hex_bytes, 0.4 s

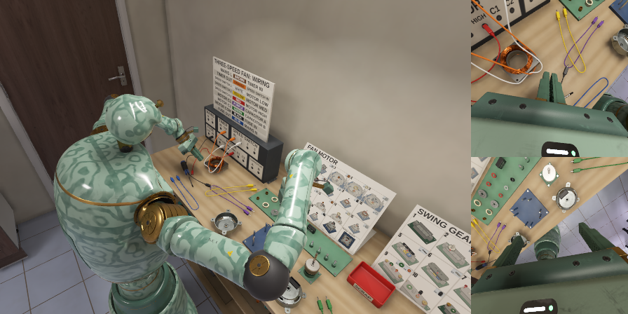R 189 621 525, -1 100 1, 17 1 -99, 110. L -148 810 1056, 62 77 -17, -26 0 -97, 3. Base. Camera 932, 2 60 80, 100 -4 0

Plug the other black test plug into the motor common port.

8008008008008008000007FFA66B026678099DFCBB800800800
